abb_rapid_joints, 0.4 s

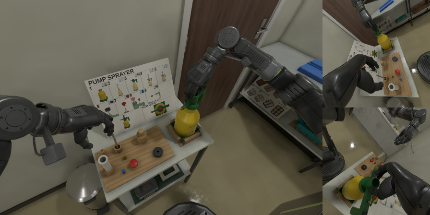R joints 75 39 -55 83 107 -92 -61, 483 -161 265, 7 4 -100, -24 97 2, 28, tips 15 25 124, 24 67 125, 7 68 125, -10 43 56, -22 42 51. L joints 84 61 -66 104 108 -75 -27, 438 222 301, 0 0 -100, -35 94 0, 44, tips 15 -17 124, 24 -76 125, 6 -76 125, -10 -40 66, -22 -39 59. Torso joints 341. Base. Camera 165 182 703, 55 -33 -76, -48 -88 3
T_ROB_R: MoveAbsJ [74.6,39.5,-54.8,83.3,106.6,-91.5,-61.4], vmax, fine, tool0;
T_ROB_R: g_MoveTo 28.3;
T_ROB_R: Set_thumb [15.3,24.5,124.1];
T_ROB_R: Set_index [23.6,67.3,125.1];
T_ROB_R: Set_middle [6.6,68.2,125.1];
T_ROB_R: Set_ring [-10.0,43.0,55.9];
T_ROB_R: Set_little [-21.8,41.5,51.1];
T_ROB_L: MoveAbsJ [84.0,61.3,-65.7,103.7,108.0,-75.2,-26.9], vmax, fine, tool0;
T_ROB_L: g_MoveTo 43.9;
T_ROB_L: Set_thumb [14.9,-17.5,124.4];
T_ROB_L: Set_index [23.9,-76.4,125.4];
T_ROB_L: Set_middle [6.3,-76.5,125.2];
T_ROB_L: Set_ring [-9.9,-40.2,66.4];
T_ROB_L: Set_little [-21.7,-39.0,59.4];
Set_torso [340.9];
Set_base [0.0,0.0,0.0];

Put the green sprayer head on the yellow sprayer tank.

T_ROB_R: MoveAbsJ [73.3,40.0,-54.8,84.0,105.8,-90.1,-61.2], vmax, fine, tool0;
T_ROB_R: g_MoveTo 13.5;
T_ROB_R: Set_thumb [17.4,45.4,118.1];
T_ROB_R: Set_index [22.1,57.9,122.5];
T_ROB_R: Set_middle [5.6,58.9,121.8];
T_ROB_R: Set_ring [-10.1,43.2,55.7];
T_ROB_R: Set_little [-21.4,41.5,51.1];
T_ROB_L: MoveAbsJ [83.9,61.1,-65.8,103.4,107.9,-75.3,-27.0], vmax, fine, tool0;
T_ROB_L: Set_thumb [14.8,-17.8,124.4];
T_ROB_L: Set_index [23.9,-76.6,125.4];
T_ROB_L: Set_ring [-9.9,-40.2,66.6];
T_ROB_L: Set_little [-21.4,-38.9,59.1];
Set_base [-0.1,-0.1,0.0];
